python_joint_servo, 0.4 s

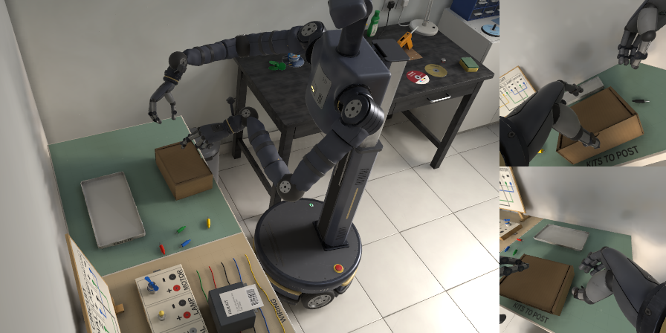R joints 54 41 -51 79 83 -55 22, 643 -168 166, -15 55 -82, 98 20 -4, 40, tips 15 20 125, 21 74 125, 4 75 125, -13 75 122, -28 77 109. L joints 39 11 -68 105 -20 -89 82, 548 -34 137, 46 -10 -88, -87 -22 -44, 96, tips 15 12 123, 24 -106 124, 6 -106 125, -10 -40 71, -22 -39 61. Torso joints 733. Base. Camera 767 1248 1366, -22 -66 -71, -97 24 8
right.servo_j([0.951, 0.718, -0.887, 1.373, 1.444, -0.956, 0.381])
right.gripper.move(0.040)
right.move_thumb(0.015, 0.020, 0.125)
right.move_index(0.021, 0.074, 0.125)
right.move_middle(0.004, 0.075, 0.125)
right.move_ring(-0.013, 0.075, 0.122)
right.move_little(-0.028, 0.077, 0.109)
left.servo_j([0.681, 0.184, -1.191, 1.834, -0.355, -1.552, 1.438])
left.gripper.move(0.096)
left.move_thumb(0.015, 0.012, 0.123)
left.move_index(0.024, -0.106, 0.124)
left.move_middle(0.006, -0.106, 0.125)
left.move_ring(-0.010, -0.040, 0.071)
left.move_little(-0.022, -0.039, 0.061)
torso.move(0.733)
base.move(0.000, 0.000, 0.000)

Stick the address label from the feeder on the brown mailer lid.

right.servo_j([0.906, 0.706, -0.858, 1.380, 1.458, -0.867, 0.299])
right.gripper.move(0.029)
right.move_thumb(0.015, 0.027, 0.124)
right.move_index(0.021, 0.070, 0.125)
right.move_middle(0.004, 0.072, 0.125)
right.move_ring(-0.013, 0.070, 0.122)
right.move_little(-0.028, 0.072, 0.109)
left.servo_j([0.675, 0.295, -1.128, 1.905, -0.252, -1.457, 1.402])
left.gripper.move(0.073)
left.move_thumb(0.015, -0.004, 0.124)
left.move_index(0.024, -0.089, 0.126)
left.move_middle(0.006, -0.091, 0.126)
left.move_ring(-0.010, -0.040, 0.066)
left.move_little(-0.021, -0.039, 0.060)
